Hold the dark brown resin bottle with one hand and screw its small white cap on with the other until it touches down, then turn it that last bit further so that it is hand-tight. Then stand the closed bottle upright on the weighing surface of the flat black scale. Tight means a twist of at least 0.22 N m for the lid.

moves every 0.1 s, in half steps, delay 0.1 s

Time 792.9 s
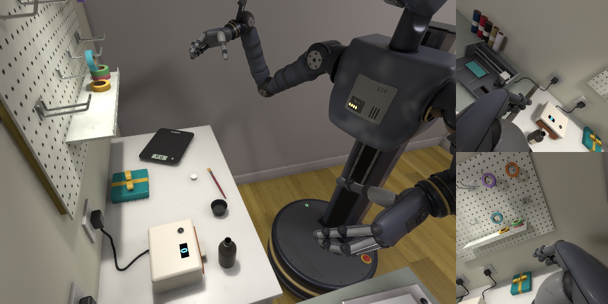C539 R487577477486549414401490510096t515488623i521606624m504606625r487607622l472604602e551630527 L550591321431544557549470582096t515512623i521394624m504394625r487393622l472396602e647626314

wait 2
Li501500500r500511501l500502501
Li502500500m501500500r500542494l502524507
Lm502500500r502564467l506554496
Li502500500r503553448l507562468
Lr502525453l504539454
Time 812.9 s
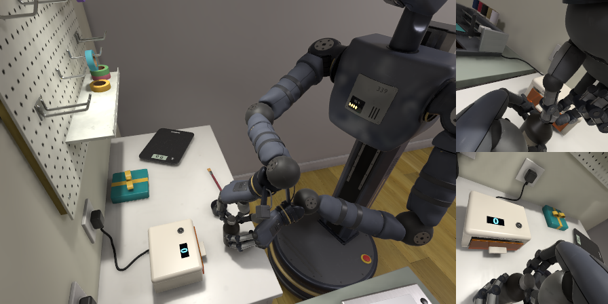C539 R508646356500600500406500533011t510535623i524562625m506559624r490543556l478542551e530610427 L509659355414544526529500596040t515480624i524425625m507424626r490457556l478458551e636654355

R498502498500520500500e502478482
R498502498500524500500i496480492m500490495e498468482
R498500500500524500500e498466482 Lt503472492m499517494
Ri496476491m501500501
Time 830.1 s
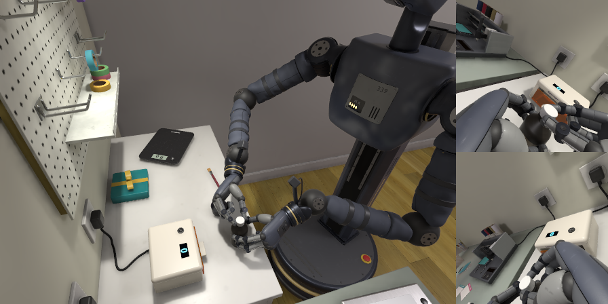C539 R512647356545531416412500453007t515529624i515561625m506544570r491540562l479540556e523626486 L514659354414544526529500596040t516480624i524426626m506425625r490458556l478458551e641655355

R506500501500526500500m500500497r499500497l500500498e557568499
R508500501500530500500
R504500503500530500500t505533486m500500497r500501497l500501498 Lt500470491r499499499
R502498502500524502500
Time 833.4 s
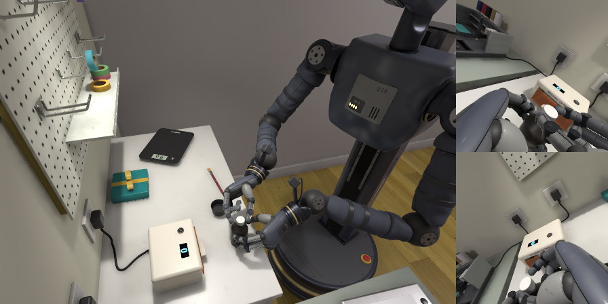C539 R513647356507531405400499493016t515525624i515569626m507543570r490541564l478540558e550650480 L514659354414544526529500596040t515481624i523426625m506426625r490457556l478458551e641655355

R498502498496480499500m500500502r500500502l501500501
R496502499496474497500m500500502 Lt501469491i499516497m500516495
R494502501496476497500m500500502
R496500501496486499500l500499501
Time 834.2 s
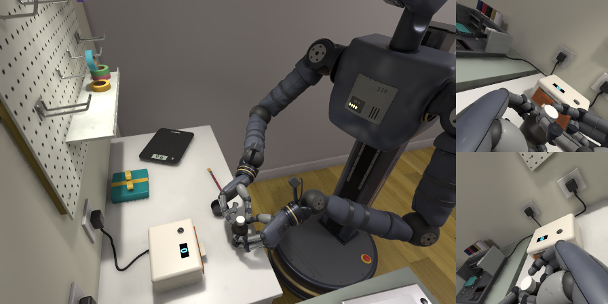C539 R513647356525527407404500474016t515525624i515569626m507543573r490540566l478539560e540643485 L515659354414544526529500596040t515481624i524426625m507426625r490457556l478458551e641655355

Rt500503500i500494499 L500502500
R502500502t500504500
Ri500494500
Rt500504500i500496500
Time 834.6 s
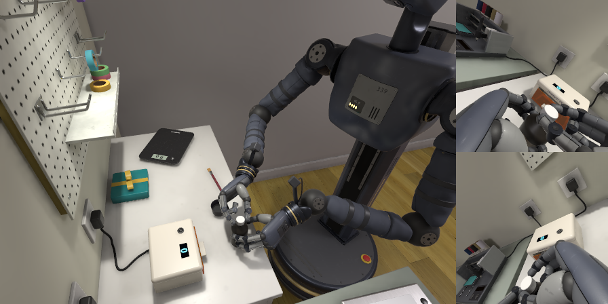C539 R513647356525527407404500474012t515527624i515564625m507543574r490540566l479539560e539643485 L514659354414544526529500596040t515481624i524426625m507426625r490457556l478458551e641655355

Rt501507498i501493498r500500499
Rt502524491i504477490m500500498r500500497l500500498
R500502500500502500500t505539481i508464479m500500497
R502500500500506500500t505542478i508461476m500500497r500500497l501500497
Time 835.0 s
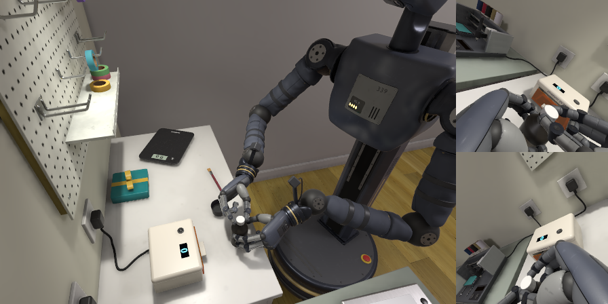C539 R513647356525527407404500474008t515529624i516562625m507543573r490540565l479539559e540643485 L514659354414544526529500596040t515481624i524426625m507426625r490457556l478458551e641655355

R502500502500512500500t506543478i509460476m500500497r500500497
R502500502500516500500m500500497l501501498
R502500502500518500500m500500497r500500497l500500498
R502500500500514500500t506541478m500500497l500500498
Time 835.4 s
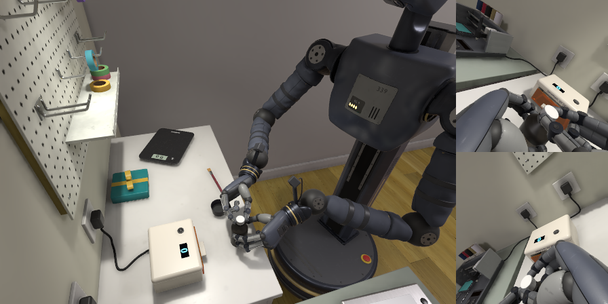C539 R513647356517528405402500482007t515531623i516562625m507543569r490540562l479540556e548649483 L514659355414544526529500596040t515481624i524426625m507426625r490457556l478458551e641655355

R500500500500512500500i509459475m500500497r500500497l500500498
hold
Rt506540479m500500497r500501497l500501498 Lt503469491
hold
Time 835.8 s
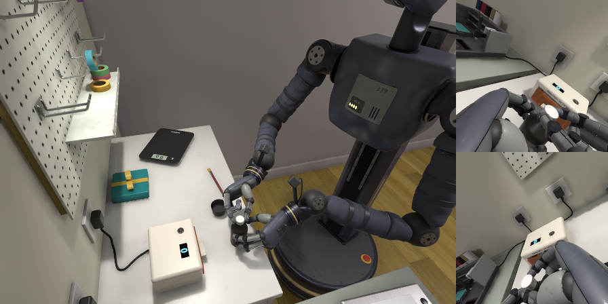C539 R513647356511528404401500489006t515532623i515563625m507543566r490540559l479540553e551651481 L514659355414544527529500596040t515481624i525426625m507425625r490457556l478458551e641655355

hold
R502502498500514500500i509458474m500501499r500501499l500501499e532516484
R506502499500528500500
R506502501500534500500e572530461
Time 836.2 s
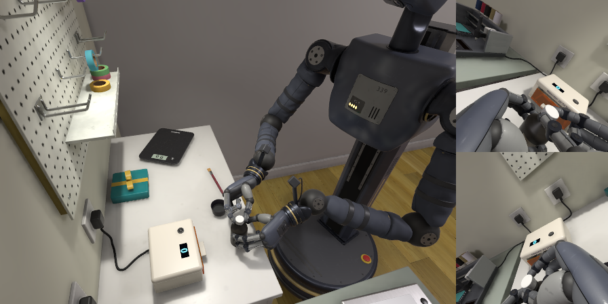C539 R514647356505527404400500495006t514532623i516563625m507544563r490541557l478541552e558654478 L514659355414544526529500596040t515481624i525426626m507425625r490457556l478458551e641655355

R506500499500532500500r500501499l500501499e553520463
R502500498500522500500
hold
Rt508538480r500501499
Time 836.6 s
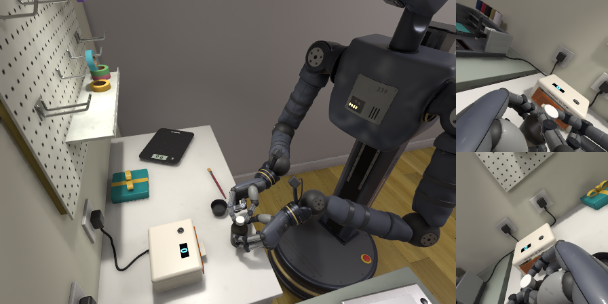C539 R514647357488528405401500512006t514533623i516563625m507544563r490542556l478542551e565657473 L514659354414544526529500596040t515480624i525426626m507425625r490457556l478458551e641655355

hold
Rt506529487i507465482
Rt502511497i502487496
Rt500499500i500501500r500499501
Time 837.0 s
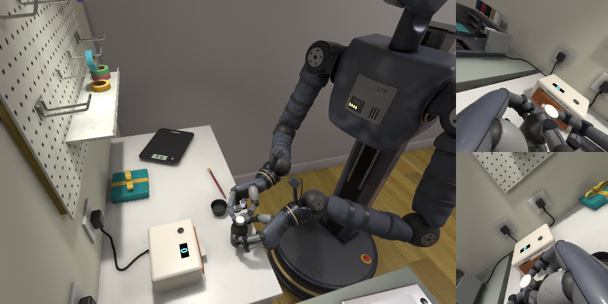C539 R514647357487527405401500513006t514533623i515563625m507544563r490543555l478542551e565657473 L514659354414544527529500596040t515480624i525426626m507425625r490457556l478458551e641655355

Rt499498500i500503500
Rt500498500i500503500
Rt500498500i500503500
Ri500502500
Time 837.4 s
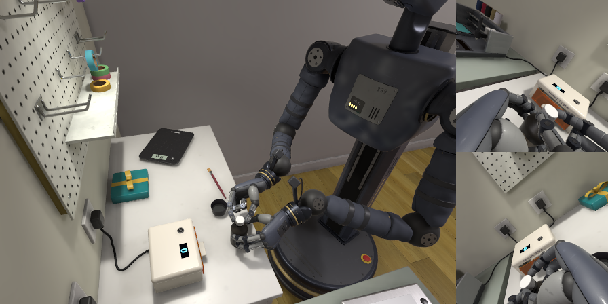C539 R514647357487527405401500514011t514530623i515566625m507544563r490542556l478542551e566657473 L514659354414544526529500596040t516481624i524426626m507425625r490457556l478458551e641655355

R498500500500496500500t500499499i500500499
R498500500500490500500i500499500
R496500499500480500500
R494500497500468500500e424470540
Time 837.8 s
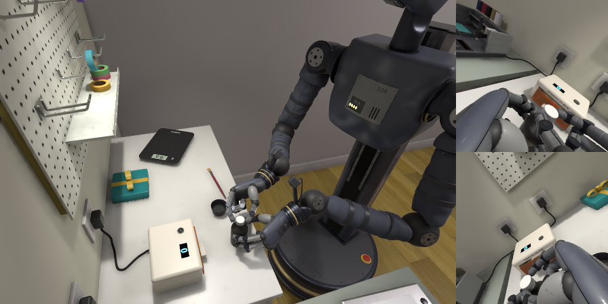C539 R514647356492527404400500508013t514528622i515567625m507544563r490542556l478542551e561655476 L514659354414544526529500596040t516481624i524426626m507425625r490457556l478458551e641655355

R494500499500462500500t500499501m500499502r500500502l500499501
R494500499500462500500m500499504l501498503
R494500499500462500500t501499501i500501500m500499505l501498503
R492500499500464500500t501499501m499500506r500500502l500499503
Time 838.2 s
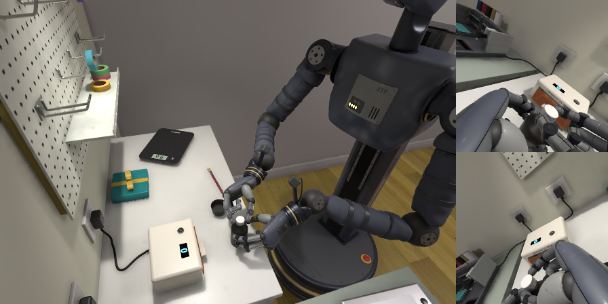C539 R514647356518527405402500482013t513527623i515567625m507543566r490542558l478541552e542645484 L514659354414544526529500596040t516481624i524426626m507425625r490457556l478458551e641655355

R492500499500468500500t501499501m499500506r500497504l500499502
R494500499502474500500r500497504
R498500502502486500500r500498504l500500502
Rm500500502l501500502
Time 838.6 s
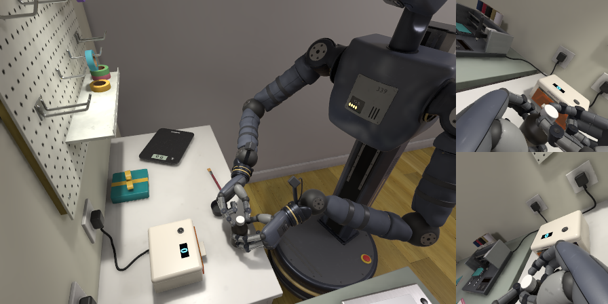C539 R513647356537528411408500461015t514526624i516568625m506543572r490539562l478539555e530634487 L514659354414544526529500596040t516481624i524426626m507425625r490457556l478458551e641655355

Rr500500502
Rr500500502l500500502
Rt501504500i500496500r500501502l500499503
Ri500495500
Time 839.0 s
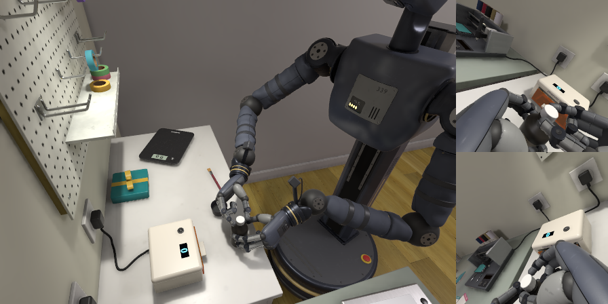C539 R513647356538528412408500461014t514526624i516568625m506543574r490539565l478539558e529634487 L514659354414544526529500596040t516481624i524426626m507425625r490457556l478458551e641655355

Rt501504500
Rt500504500i500495500
Rt501506499i501492498
Rt502524491i504475490m500501498r500501498l501501498
Rt505538481i508462479m500500497r500500497
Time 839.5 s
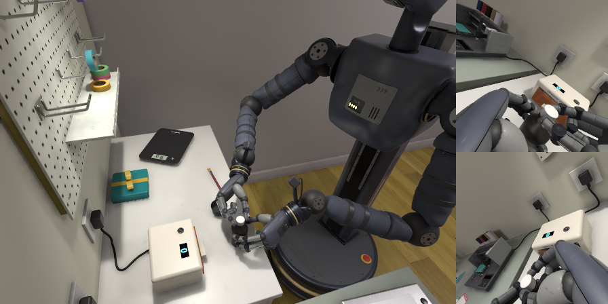C539 R513647356538528412408500461009t515530624i516564626m506543574r490540566l479539559e529634487 L514659354414544526529500596040t516481624i524426626m507425625r490457556l478458551e641655355

Rt506543477i508459475m500500497l501501497
Rt506543477i509458475m500500497r499500497
Rm500500497r499500497l500500498
Ri509458475m500500497l500500498
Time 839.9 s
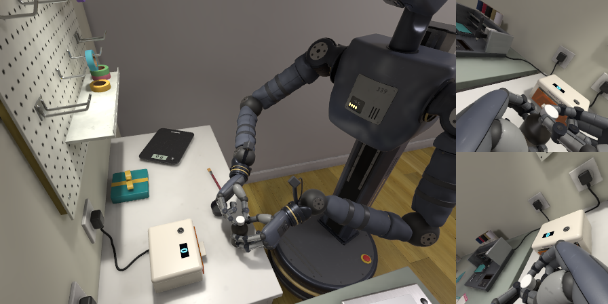C539 R513647356537528412408500461006t515532624i515563625m506544570r490540562l479540556e530634487 L514659354414544526529500596040t516481624i524426626m507425625r490457556l478458551e641655355

Rm500500497r500500497l500500498
hold
R502500498500510500500m500500497r500501497l500501498
R504500499500522500500e552550491
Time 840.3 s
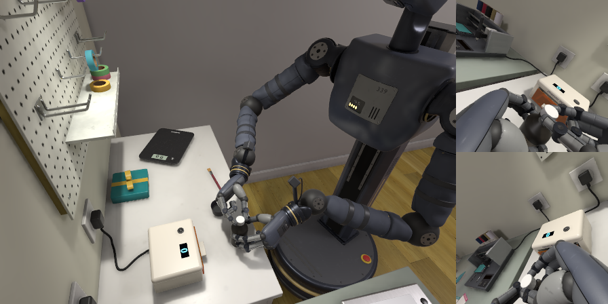C539 R513647356535528411407500464006t515532624i515563625m506544566r490540559l479540554e532636487 L514659354414544526529500596040t516481624i524426625m507426625r490457556l478458551e641655355

R506500501500532500500m500500497r500501498l500501498
R506500501500536500500
R504500501500532500500
R502500500500526500500t506539478i509456473m500501499r500501499l500501499
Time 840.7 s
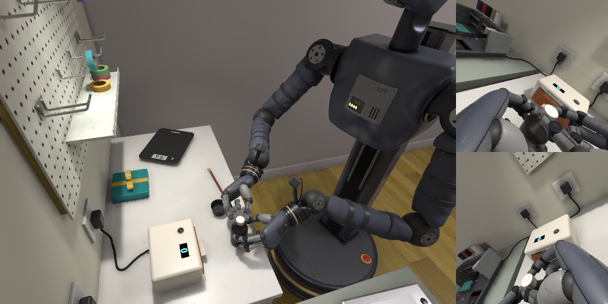C539 R514647356514528405401500485005t514534623i515565625m506544563r490541557l478541552e548649482 L514659354414544526529500596040t516480624i525426626m507425625r490457556l478458551e641655355

R498500500498516500500
hold
R496500499500504502500t508537480i510454472r500501499
Lt504470491i497517495
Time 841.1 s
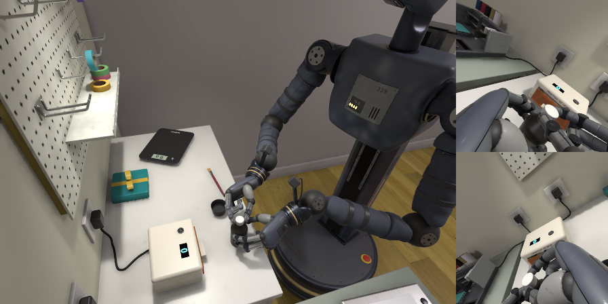C539 R514647356508527404400500492005t513536622i515566626m506545563r490542556l478542551e553652480 L514659354414544527529500596040t515480624i525426626m507425625r490457556l478458551e641655355

hold
L500500500500500500500
hold
hold
